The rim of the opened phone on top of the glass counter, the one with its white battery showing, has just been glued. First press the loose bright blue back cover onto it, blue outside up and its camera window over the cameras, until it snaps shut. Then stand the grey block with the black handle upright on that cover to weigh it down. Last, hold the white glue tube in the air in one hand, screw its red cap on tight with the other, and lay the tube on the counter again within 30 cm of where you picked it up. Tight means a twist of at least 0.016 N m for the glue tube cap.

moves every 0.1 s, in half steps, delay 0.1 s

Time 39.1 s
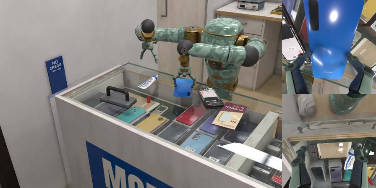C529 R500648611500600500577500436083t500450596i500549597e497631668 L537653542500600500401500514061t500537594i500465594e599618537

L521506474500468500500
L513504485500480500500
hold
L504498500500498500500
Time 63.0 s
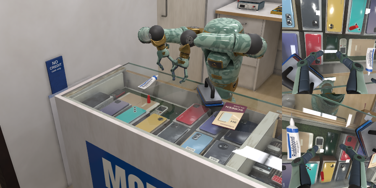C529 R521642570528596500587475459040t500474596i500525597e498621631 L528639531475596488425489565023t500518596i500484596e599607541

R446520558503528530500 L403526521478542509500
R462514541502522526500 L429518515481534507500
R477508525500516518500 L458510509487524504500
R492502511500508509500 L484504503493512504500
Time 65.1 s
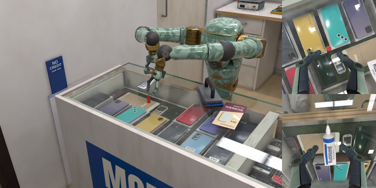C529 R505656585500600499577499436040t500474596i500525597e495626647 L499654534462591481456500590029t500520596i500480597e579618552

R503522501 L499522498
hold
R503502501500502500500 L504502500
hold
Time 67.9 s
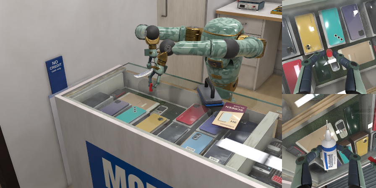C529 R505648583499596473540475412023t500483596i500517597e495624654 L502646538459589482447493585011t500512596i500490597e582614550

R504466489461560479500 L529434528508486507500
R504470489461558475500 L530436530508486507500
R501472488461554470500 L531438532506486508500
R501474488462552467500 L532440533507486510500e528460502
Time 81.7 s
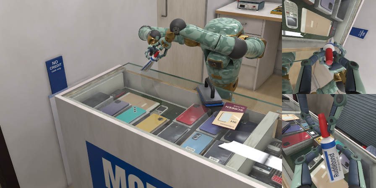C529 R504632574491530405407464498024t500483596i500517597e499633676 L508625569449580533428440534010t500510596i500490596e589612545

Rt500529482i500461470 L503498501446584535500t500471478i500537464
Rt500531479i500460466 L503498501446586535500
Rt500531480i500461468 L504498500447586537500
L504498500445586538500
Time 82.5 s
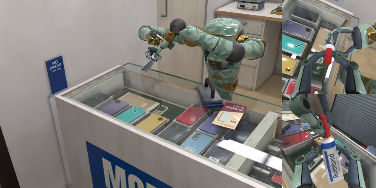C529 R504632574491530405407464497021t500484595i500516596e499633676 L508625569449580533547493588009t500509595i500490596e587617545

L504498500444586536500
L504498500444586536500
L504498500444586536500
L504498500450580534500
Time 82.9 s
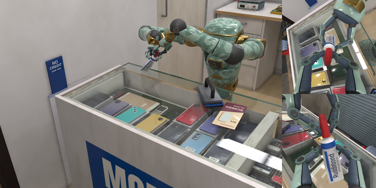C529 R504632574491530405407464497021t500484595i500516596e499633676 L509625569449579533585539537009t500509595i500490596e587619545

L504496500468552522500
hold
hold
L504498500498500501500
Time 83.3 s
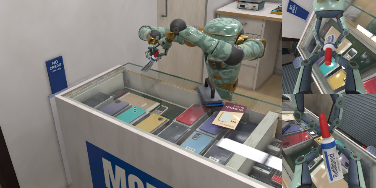C529 R504632574491530405407464498021t500484595i500516596e499633676 L509625569449579534585553502009t500509595i500490596e586620545

Lt500473479i500537463
Lt500478486i500533475
Lt500492496i500514494
Lt500501500i500499500
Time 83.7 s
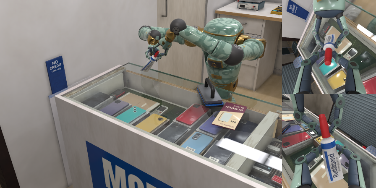C529 R504632574491530405407464497021t500484595i500516596e499633676 L508625569449579533584554501009t500509595i500490596e586619545

Lt500503500i500497500
Lt500505500i500496499
Lt500507500i500495499
Lt500505501
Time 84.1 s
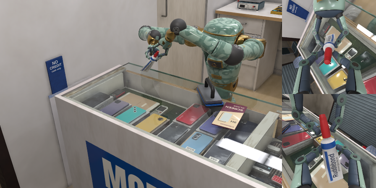C529 R504632574491530405407464497021t500484595i500516596e499633676 L509625569449579533584554501017t500513595i500486597e586619545

Li500497500
L503498501502496499500
L503498501512482492500
L503498501523464484500
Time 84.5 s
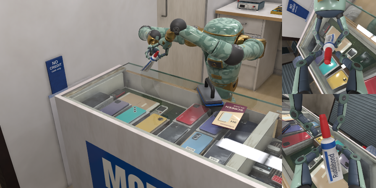C529 R504632574491530405407464497021t500484595i500516596e499633676 L509625569449579533585553504024t500517596i500482596e586619545

L504500500536446478500
L504500500542434473500
L503498501548428470500e503488501
Re498494501 L504496503548426470500
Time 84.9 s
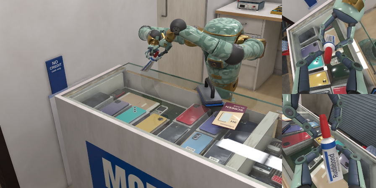C529 R504632574491530405407464497021t500484595i500516596e499633676 L509625569449580533581530551024t500517596i500482596e587619545

L504498500547424468500t500501500
L504500500547426468500
L503498501548426470500
L503498501548426470500
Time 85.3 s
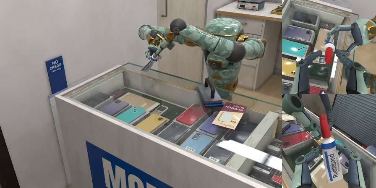C529 R504632574491530405407464497021t500484595i500516596e499632676 L509625569449580533549495587025t500518596i500482596e588616545

L504498500547424468500
L504498500549424467500
L503498501549426469500
L503498501548426470500
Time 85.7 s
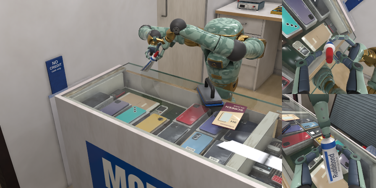C529 R504632574491530405407464497021t500484595i500516596e499632676 L509625569449580533484453587025t500518596i500482596e588615545

L504498500547426468500
L504498500547426468500
L503498501548426470500
L504500503548426470500
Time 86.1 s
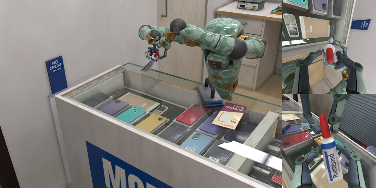C529 R504632574491530405407464497021t500484595i500516596e499632676 L509625569449579533434439544025t500518596i500482596e589613545

L503500501547426468500
L504498500547426468500
L504498500542432473500
Rt500529481i500461467 L504498500535444476500
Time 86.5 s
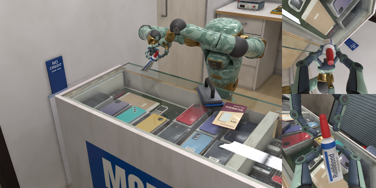C529 R504632574491530405407464497021t500484595i500516596e499632676 L509625569449579533414453482025t500518596i500482596e590611545

L503498501522468485500
hold
hold
hold
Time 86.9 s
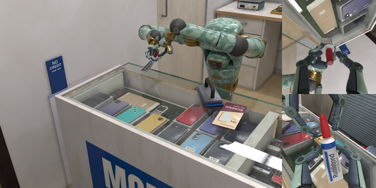C529 R504632574491530405407464497021t500484595i500516596e499632676 L508625569450580533416464459025t500518596i500482596e590610545

Lt500495500i500504500
hold
Lt500495500
Lt500495500i500504500
Lt500495500i500504500
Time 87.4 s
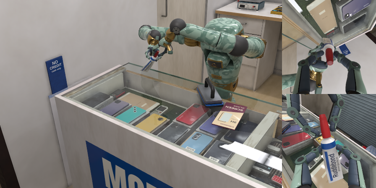C529 R504632574491530405407464497021t500484595i500516596e499632676 L508625569450580533416464460018t500514596i500486596e590610545

Lt500499500
Lt500501499i500504500
Lt500494498i500507498
Lt500487495i500513494
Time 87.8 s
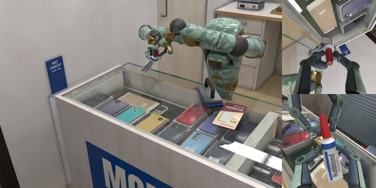C529 R504632574491530405407464497021t500484595i500516596e499632676 L508625569450580533416464460014t500513597i500488597e590610545

Ri500460466 L504498500501498502500t500482492i500519490
L504498500488516508500i500520489
L504498500468550520500i500521489
L503498501453574532500
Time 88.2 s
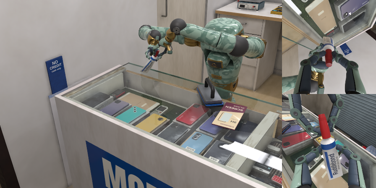C529 R504632574491530405407464497021t500484595i500516596e499632676 L509625569449580533414458470009t500510596i500490596e590610545

L503500501450580534500t500484492i500521488
L505498502448580534500
L505498502448582534500t500484492i500519489
L505500502460564526500i500512493
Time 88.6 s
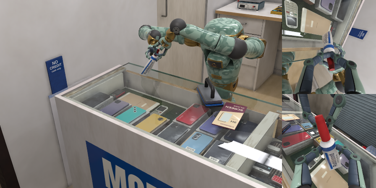C529 R504632574491530405407464497021t500484595i500516596e499632676 L508625569449579533430439538000t500505594i500499592e589613545

R500498500500500500500 L504500503480532514500t500487493
Lt500500502i500497505
L505500502t500500502
Lt500499502
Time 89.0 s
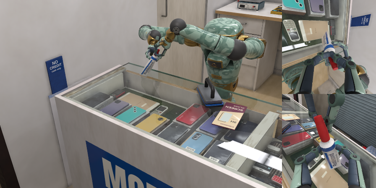C529 R504632574492530405407464497021t500483595i500515596e499632676 L508625569449579533446440560000t500505595i500498593e588614545

R504498500500500500500 L503498501500500500500t500496500i500502501
Lt500494497i500508496
Lt500488493i500518490
Lt500483490i500524483
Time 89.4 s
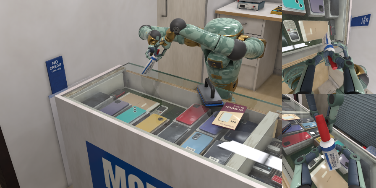C529 R505632574492530405407464497021t500483595i500515596e499632676 L508625569449579533447440560000t500504596i500497597e588614545

Lt500484490i500523484
Lt500486491i500520485
Lt500495495i500510492
Lt500509499i500493499
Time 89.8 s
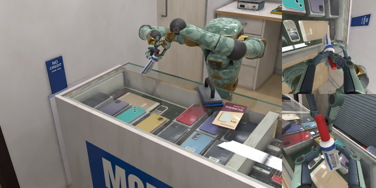C529 R505632574492530405407464497021t500483595i500515596e499632676 L508625569449579533447440560000t500503596i500498596e588614545

Lt500516500i500483501
Lt500515501i500483502
Lt500512502i500487502
hold
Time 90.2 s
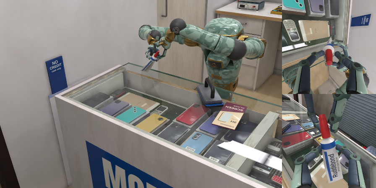C529 R504632574492529405407464497021t500484595i500515596e499632676 L508625569449579533446441560018t500516595i500487596e588614545

Lt500501500i500498500
Lt500498500
hold
R503498501
Lt500499500i500501500
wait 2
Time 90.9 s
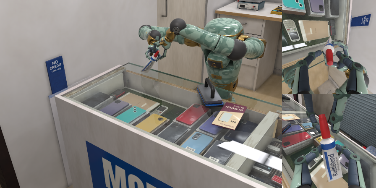C529 R504632574492530405407464497021t500484595i500515596e499632676 L508625569449579533446440560026t500519596i500481597e588614545

L504500503496498500500
L505500506488494499500
L505498511482490495500
L504496513478488495500
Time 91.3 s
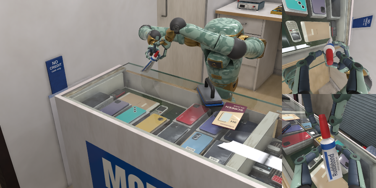C529 R504632574492530405407464497021t500484595i500515596e499632676 L508625570449581527444444561025t500518596i500482597e589613545

L504498513477486494500
L506500513479488494500
L504498509485492496500
L504498505491496500500
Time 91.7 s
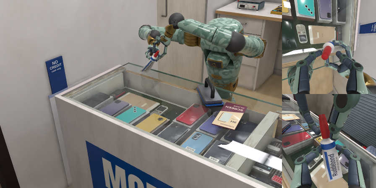C529 R504632574492530405407464497021t500484595i500515596e499632676 L509625572451587509436457564025t500518596i500482597e588607548

hold
L503498501500500500500
hold
hold
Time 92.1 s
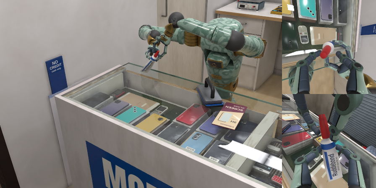C529 R504632574492530405407464497021t500484595i500515596e499632676 L509625572451587507435458564025t500518596i500482597e587606549

L504500498506504499500
L504500494515510499500
L502500490522512500500
L502500490524514499500
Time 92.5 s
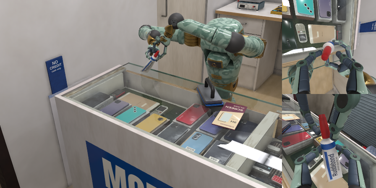C529 R504632574492530405407464497021t500484595i500515596e499632676 L509625572452586515438454564025t500518596i500482597e587608549

L503500492523514498500
L504500494520510499500
L503498496511506499500
L504498498504502500500
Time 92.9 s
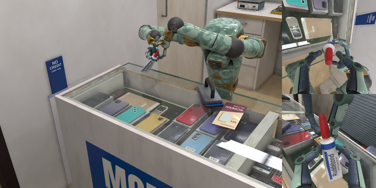C529 R504632574492530405407464497021t500484595i500515596e499632676 L508626570455583533443445561025t500518596i500482597e586612547

hold
hold
Lt500495500i500505500
hold
Lt500495500i500505500
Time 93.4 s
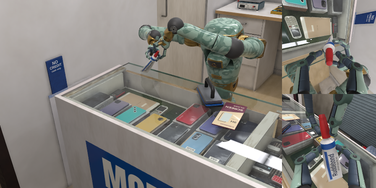C529 R504632574492530405407464497021t500484595i500515596e499632676 L508626570455583534443444561021t500516596i500484597e586613547

Lt500495500i500505500
Lt500495500i500505500
Lt500497500i500505500
Lt500496498i500507497
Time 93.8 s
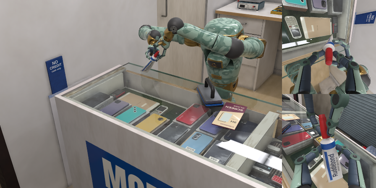C529 R504632574492530405407464497021t500484595i500515596e499632676 L508625570455583534443444561013t500512597i500488597e586613547

Lt500490495i500516492
Lt500484492i500523487
Lt500484492i500522487
Lt500483492i500522488
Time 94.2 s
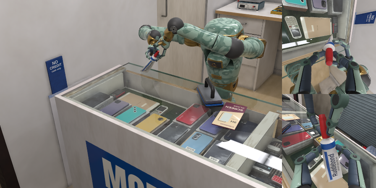C529 R504632574492530405407464497021t500484595i500515596e499632676 L508626570455583534443444561010t500511596i500490596e586613547

L503498501t500484492
hold
hold
L504498500482532513500
L504498500468560525500
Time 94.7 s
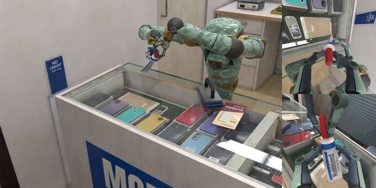C529 R504632574492530405407464497021t500484595i500515596e499632676 L508626570455583534443444561010t500511596i500490596e586613547

L503500501476546519500
hold
hold
hold
